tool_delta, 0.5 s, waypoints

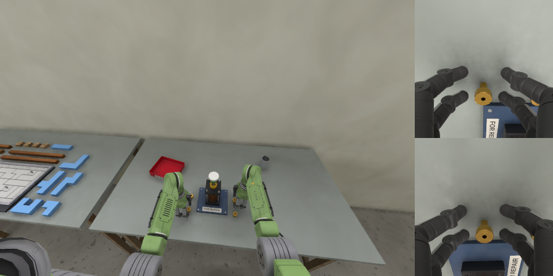R 173 817 421, -12 99 1, -11 0 -99, 41, tips 19 -28 147, 18 28 147, -18 29 147, -18 -29 147. L -119 816 373, 11 99 -1, 11 0 99, 41, tips 18 29 147, 18 -28 147, -18 -29 147, -18 29 147. Base. Camera 847, 0 64 76, 100 0 0

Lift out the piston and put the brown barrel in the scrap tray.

R498500484500500499521t500490500i500511500m500510500r500490500 L492501476500500499512t500507500i500493500m500493500r500507500 B500500500
